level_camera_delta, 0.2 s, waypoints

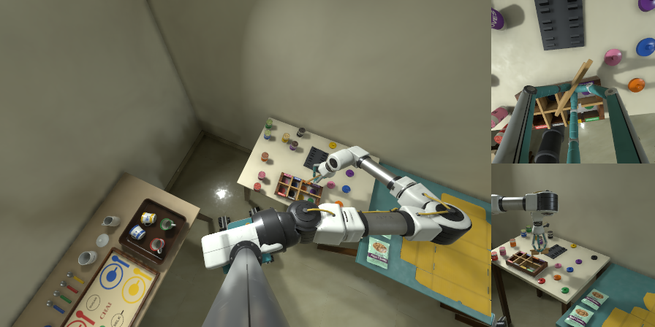R 401 1033 306, -2 100 2, 44 2 -90, 3, tips 0 -11 199, 4 5 198, -4 5 198. Base. Camera 1142, -1 93 36, 100 1 0

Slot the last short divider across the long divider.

R490496468500467501498t500513495i487491494m513490494 B500500500
